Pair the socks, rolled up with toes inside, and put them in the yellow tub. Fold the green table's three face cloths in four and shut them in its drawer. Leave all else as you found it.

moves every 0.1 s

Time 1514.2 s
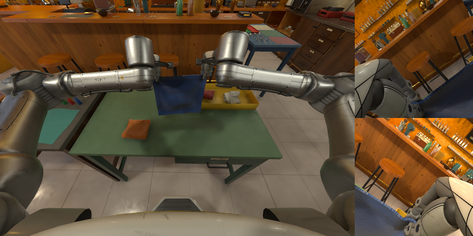C551 R532577381499597526496474597000t517541635i525556636m507556636r489551632e617555316 L475580381496597525501525403000t517460636i525445636m506446636r489449632e391556322 E500550

R498509500501505500500t502521492e492509505 L499499502501499506500t503476491
R499504500t502521492e495505503 Lt503476491
R500501499500501500500t502521492e497501502 L500499499t503476491
Rt502521492 Lt503476491
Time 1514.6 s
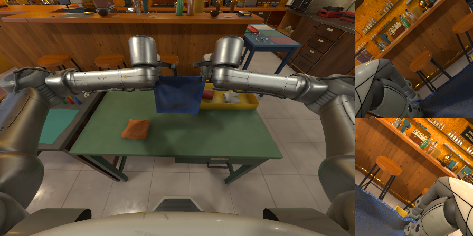C551 R531579382500596526500474596000t517541635i525556636m507556636r489551632e615557317 L475579382492596526500526403000t517460636i525445636m506446636r489449632e393555324 E500550

Rt502521493 Lt503476491
Rt502521493 Lt503476491
Rt502521492 Lt503476491
Rt502521492 Lt503476491
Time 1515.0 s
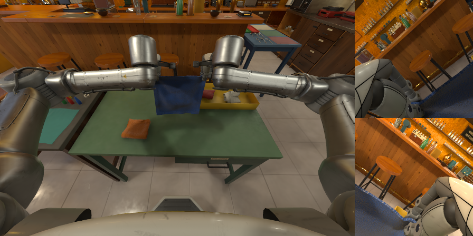C551 R531579382500597526499474597000t517541635i525556636m507556636r489551632e615557317 L475579382492596526500526403000t517460636i525445636m506446636r489449632e393555324 E500550

Rt502521492 Lt503476491
Rt502521492 Lt503476491
Rt502521492 Lt503476491
Rt502521492 Lt503476491
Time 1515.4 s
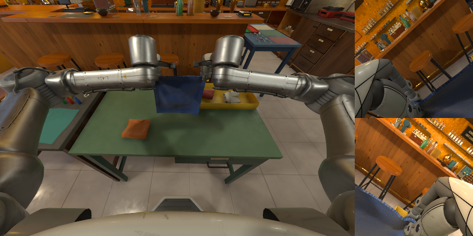C551 R531579382500597526499474597000t517541635i525556636m507556636r489551632e615557317 L475579382492596526500526403000t517460636i525445636m506446636r489449632e393555324 E500550

Rt502521492 Lt503476491
Rt502521492 Lt503476491
Rt502521492 Lt503476491
Rt502521492 Lt503476491
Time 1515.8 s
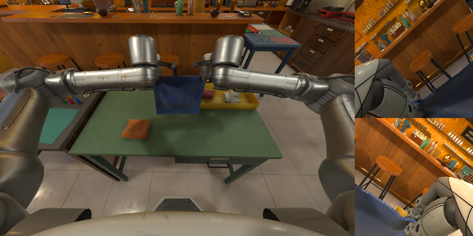C551 R531579382500597526499474597000t517541635i525556636m507556636r489551632e615557317 L475579382492596526500526403000t517460636i525445636m506446636r489449632e393555324 E500550

Rt502521492 Lt503476491
Rt502521492 Lt503476491
Rt502521492 Lt503476491
Rt502521492 Lt503476491
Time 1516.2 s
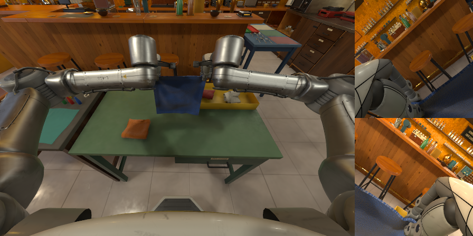C551 R531579382500597526499474597000t517541635i525556636m507556636r489551632e615557317 L475579382492596526500526403000t517460636i525445636m506446636r489449632e393555324 E500550

Rt502521493 Lt503476491
Rt502521493 Lt503476491
Rt502521492 Lt503476491
Rt502521492 Lt503476491
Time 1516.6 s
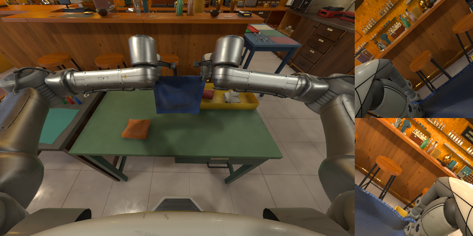C551 R531579382500597526499474597000t517541635i525556636m507556636r489551632e615557317 L475579382492596526500526403000t517460636i525445636m506446636r489449632e393555324 E500550

Rt502521492 Lt503476491
Rt502521492 Lt503476491
Rt502521492 Lt503476491
Rt502521492 Lt503476491
